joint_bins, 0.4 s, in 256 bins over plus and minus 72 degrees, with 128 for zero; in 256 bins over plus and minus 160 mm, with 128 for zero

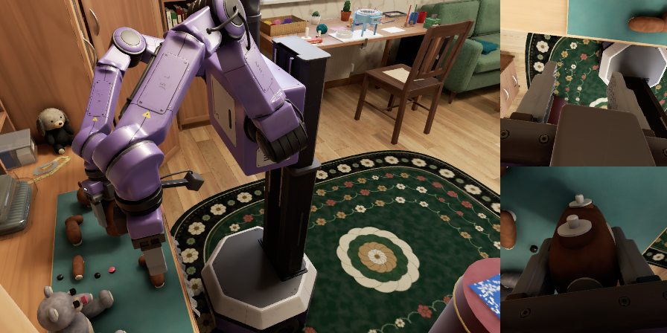R joints 114 1 55 83 113 57 110, 489 88 95, 1 24 -97, -89 -45 -12, 58. L joints 159 -18 -42 112 51 -79 -33, 405 410 275, 0 0 -100, -9 -100 0, 58. Torso joints 667. Base. Camera 398 822 757, -31 -73 -61, -92 40 0

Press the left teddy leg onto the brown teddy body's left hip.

114 158 142 148 124 107 65 128 132 134 163 115 114 131 135 157 128 128 128 128
